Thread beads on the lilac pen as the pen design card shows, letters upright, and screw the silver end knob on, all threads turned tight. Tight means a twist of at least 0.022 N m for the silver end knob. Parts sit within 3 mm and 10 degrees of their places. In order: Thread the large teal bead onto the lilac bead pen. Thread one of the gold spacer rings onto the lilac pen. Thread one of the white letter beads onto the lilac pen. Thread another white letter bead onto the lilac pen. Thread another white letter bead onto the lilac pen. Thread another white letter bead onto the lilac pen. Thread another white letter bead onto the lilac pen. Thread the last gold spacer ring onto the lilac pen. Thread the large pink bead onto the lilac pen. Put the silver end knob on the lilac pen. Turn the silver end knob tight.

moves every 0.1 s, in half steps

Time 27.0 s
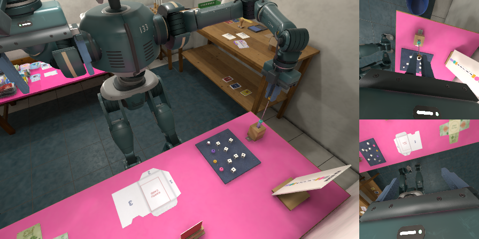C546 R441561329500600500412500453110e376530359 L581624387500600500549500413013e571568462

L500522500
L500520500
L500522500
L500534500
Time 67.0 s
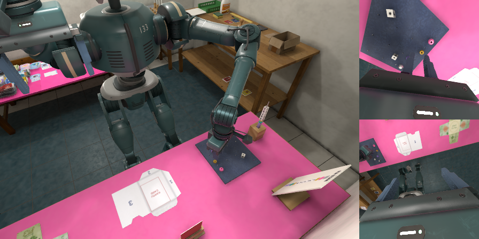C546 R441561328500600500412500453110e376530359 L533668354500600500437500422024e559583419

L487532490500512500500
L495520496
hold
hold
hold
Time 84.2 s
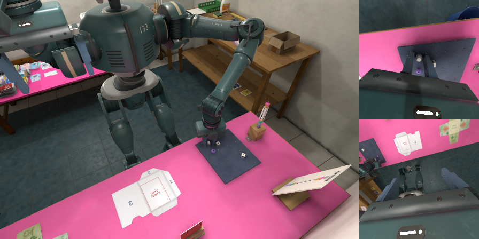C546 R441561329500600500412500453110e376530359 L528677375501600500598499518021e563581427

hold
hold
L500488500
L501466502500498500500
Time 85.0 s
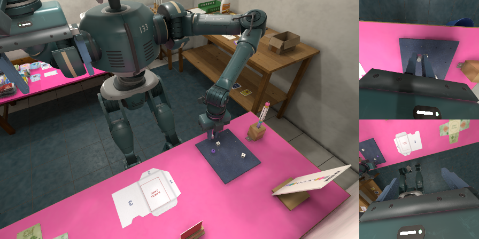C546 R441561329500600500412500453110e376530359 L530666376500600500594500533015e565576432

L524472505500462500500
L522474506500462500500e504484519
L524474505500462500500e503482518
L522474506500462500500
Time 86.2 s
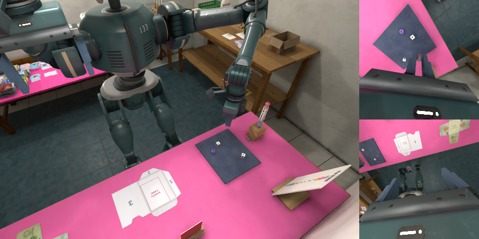C546 R441561329500600500412500453110e376530359 L546648379500600500534500594015e569569446

L522474506500462500500e499484516
L524474505500462500500
L522474506500464500500
L522474506500464500500
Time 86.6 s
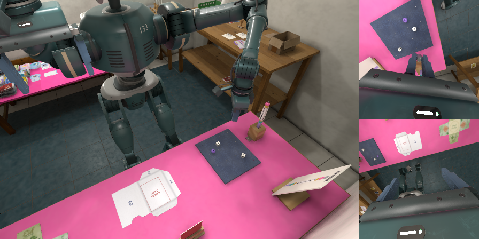C546 R441561328500600500412500453110e376530359 L551642380500600500506500600015e569566450

L524472505500462500500
L522474503500462500500e503502518
L521474504502464499500e504508515
L523474508502464499500
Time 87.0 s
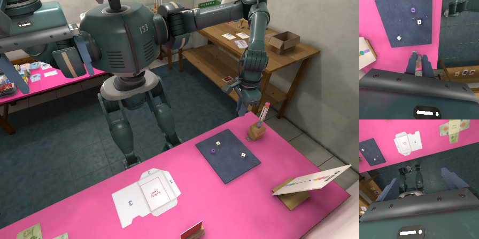C546 R441561328500600500412500453110e376530359 L556636381500600500478500597015e569566453

L522474506500462500500
L522474506500462500500
L524474505500462500500
L524474505500462500500
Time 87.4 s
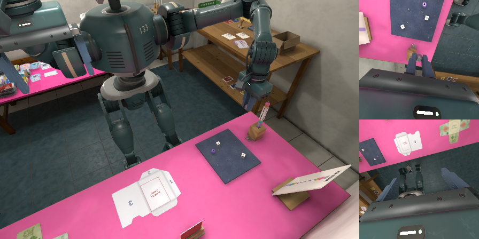C546 R441561329500600500412500453110e376530359 L560631382500600500454500589015e569566456

L524474505500464500500
L525476506500464500500
L526478508500462500500
L529480506500462500500
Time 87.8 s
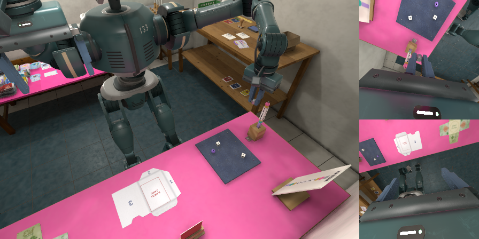C546 R441561329500600500412500453110e376530359 L566625384500600500428500570015e569565459

L530482507500464500500
L534484509500462500500
L537488510500462500500e499492508
L539490508502464499500
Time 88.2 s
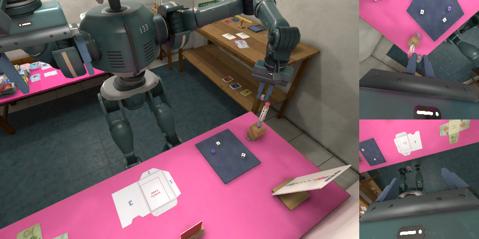C546 R441561329500600500412500453110e376530359 L574622386499600500412499547015e569564460

L539494508500466497500
L538498511499468498500
L532500509500476500500
hold
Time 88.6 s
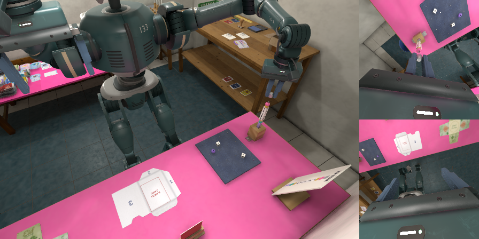C546 R441561329500600500412500453110e376530359 L581622388500600500404500528015e569564462

L502500499500498500500
hold
hold
L500514500
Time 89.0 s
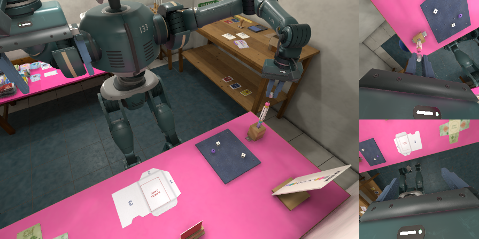C546 R441561329500600500412500453110e376530359 L581622387500600500404500528015e569564461

L500526500
L500526500
L500520500
L499518498
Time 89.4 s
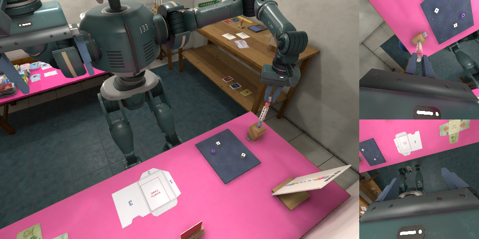C546 R441561329500600500412500453110e376530359 L581627387500600500404500528015e570566461

L498516501
L500510500
L500506500500504500500
L500506500500526500500
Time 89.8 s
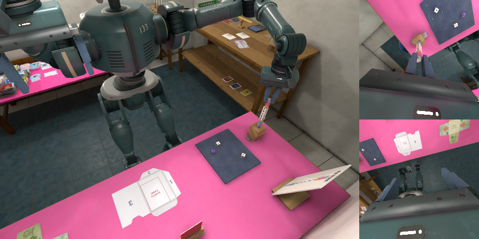C546 R441561329500600500412500453110e376530359 L581628387500600500405500531015e570566461

L500506500500552500500
L501506502500578500500
L501506502502596499500e500502500
L501506502503604500500
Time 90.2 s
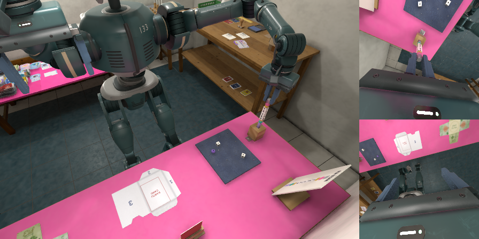C546 R441561329500600500412500453110e376530359 L581628387500600500440500580015e570567462

L500506500503606500500
L501506502501606502500
L501506502500606500500
L501506502500606500500e501504502
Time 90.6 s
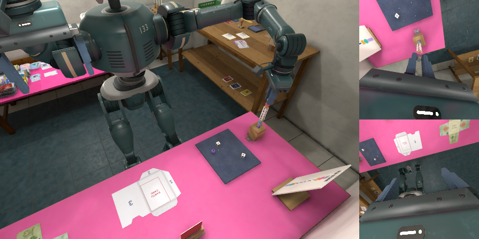C546 R441561329500600500412500453110e376530359 L581628387500600500513500599015e571569462

L501506502502606499500
L500506500502606499500
L501504502501606502500
L501504502501606502500e500502500
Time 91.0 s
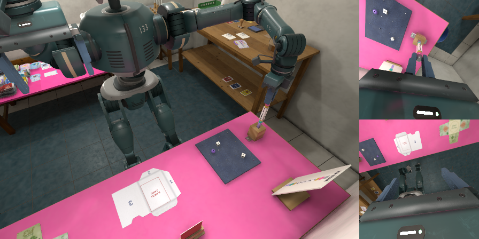C546 R441561329500600500412500453110e376530359 L581628387500600500580500561015e571570462

L501504502501606502500
L500504500502606499500
L500504500500606500500
L500504500501604502500
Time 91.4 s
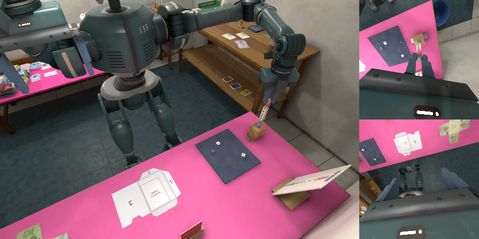C546 R441561329500600500412500453110e376530359 L581628387500600500599500487015e571571462

L501504502500606500500e500498500
L501504502500606500500
L500504500502606499500
L500504500502606499500
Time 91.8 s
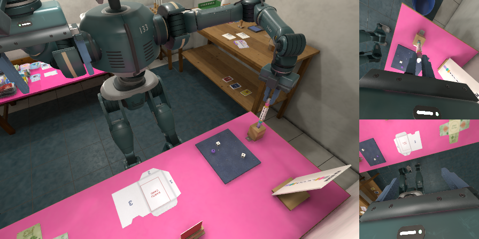C546 R441561329500600500412500453110e376530359 L581628387500600500561499421015e571571462

L500504500501606502500
L501504502501606502500
L501504502500606500500e500498500
L500504500500606500500
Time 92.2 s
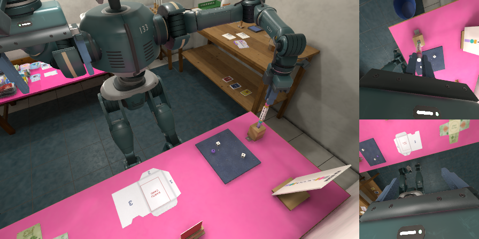C546 R441561329500600500412500453110e376530359 L581628387500600499488499401015e571572462

L500504500502608499500
L501504502502606499500
L501504502501602502500
L501504502501588502500
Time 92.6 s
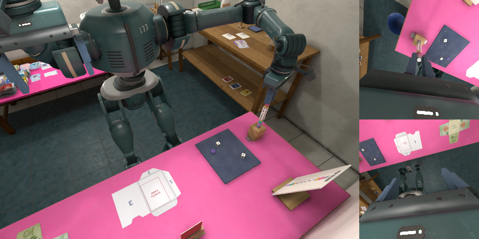C546 R441561329500600500412500453110e376530359 L581628387500600500423499436015e572573462

L500504500500568500500
L500504500502540499500
L501504502
hold
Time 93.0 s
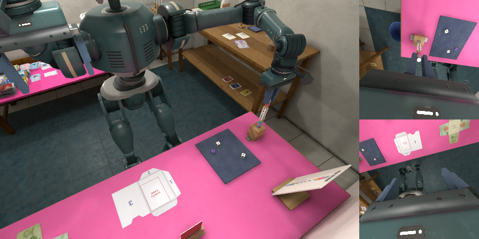C546 R441561329500600500412500453110e376530359 L581628387500600500410500457015e572574462

hold
L501502502500500500510
L500502500500496500500e498492501
L500502500500474500500
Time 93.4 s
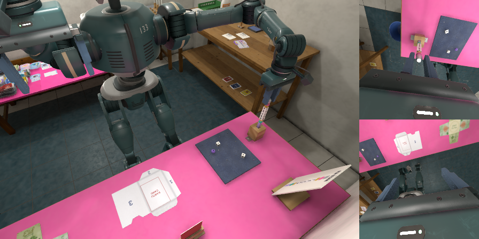C546 R441561328500600500412500453110e376530359 L581629387500600500411500454025e572574462

L500498500500446500500
L500498500500418500500
L500500500500400500500
L500500500500392500500e498492501
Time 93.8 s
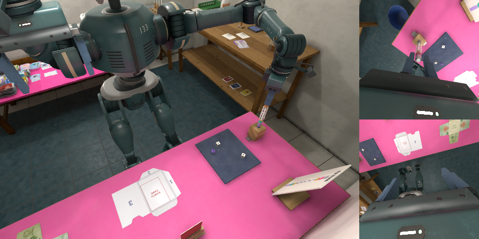C546 R441561329500600500412500453110e376530359 L581629387500600500456500410025e572573462

L500500500500390500500
L500498500499390498500
L500500500500390500500
L500500500498390501500
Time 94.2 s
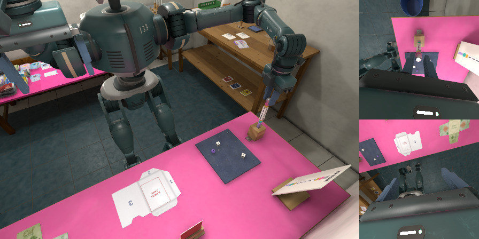C546 R441561329500600500412500453110e376530359 L581628387500600500536500407025e571572462

L500502500500390500500e498492501
L500500500499390498500
L500500500499390498500
L500500500500390500500
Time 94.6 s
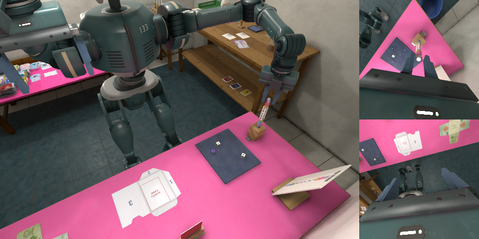C546 R441561329500600500412500453110e376530359 L581629387500600500593500463025e571571462

L500500500500390500500e498490497
L500500500500390500500
L500500500499390498500
L500500500500390500500
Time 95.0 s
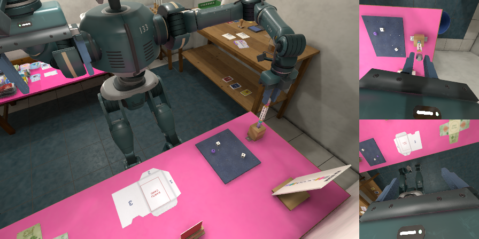C546 R441561328500600500412500453110e376530359 L581628387500600500591500542025e571570462

L500500500498390501500
L500500500500390500500e498492501
L500500500500390500500
L500500500499390498500
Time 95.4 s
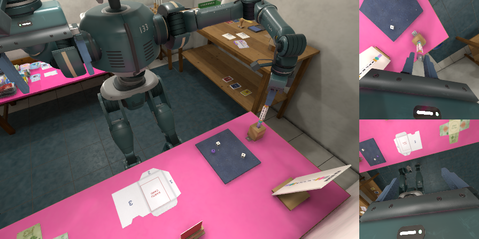C546 R441561329500600500412500453110e376530359 L581628387500600500531500595025e571569461

L501500502500390500500e497490500
L500500500500390500500
L502498499500390500500
L500500500500392500500
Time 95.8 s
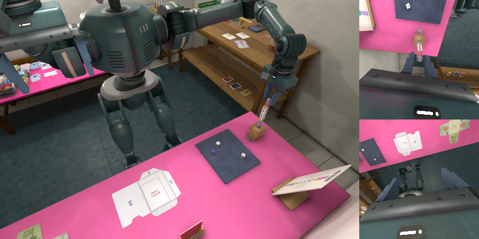C546 R441561328500600500412500453110e376530359 L581628387500600500451500587025e570568461

L500500500500394500500
L500500500500408500500
L500500500500428500500e497490500
L500500500500460500500
